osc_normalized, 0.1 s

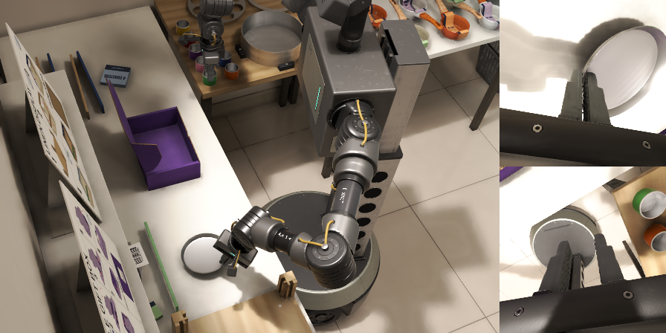R 406 -225 187, -1 -1 -100, -1 -100 1, 28. L 424 386 41, 25 -17 -95, 78 -54 31, 4. Base. Camera 580 1294 1675, -13 -60 -79, -99 14 6

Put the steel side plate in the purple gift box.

[0.000, 0.000, 0.000, 0.000, 0.000, 0.000, 0.49, 0.006, -0.061, 0.137, 0.000, 0.000, 0.000, 1.00, 0.000, 0.000, 0.000]
